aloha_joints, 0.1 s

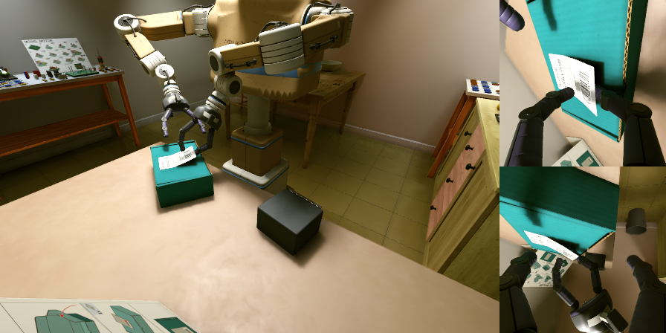R joints 87 43 -123 125 -6 -22 -22, 356 -63 122, 31 71 -63, -95 29 -15, 120, tips 0 -69 146, 0 68 147. L joints 85 4 -103 108 -73 -48 157, 418 27 108, 59 -21 -78, -64 47 -61, 22, tips 0 20 146, 0 -19 147. Torso joints 546. Base. Camera 819 564 465, -67 -50 -54, -60 80 2
[1.486, 0.078, -1.799, 1.887, -1.275, -0.837, 2.747, 0.17, 0.000, 0.020, 0.146, 0.000, -0.019, 0.147, 1.514, 0.742, -2.140, 2.175, -0.110, -0.383, -0.381, 0.95, 0.000, -0.069, 0.146, 0.000, 0.068, 0.147, 0.546, 0.000, 0.000, 0.000]

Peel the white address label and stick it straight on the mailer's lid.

[1.487, 0.064, -1.800, 1.879, -1.302, -0.834, 2.777, 0.17, 0.000, 0.020, 0.146, 0.000, -0.019, 0.147, 1.450, 0.588, -2.100, 2.017, -0.105, -0.380, -0.346, 0.96, 0.000, -0.069, 0.146, 0.000, 0.068, 0.147, 0.546, 0.000, 0.000, -0.001]
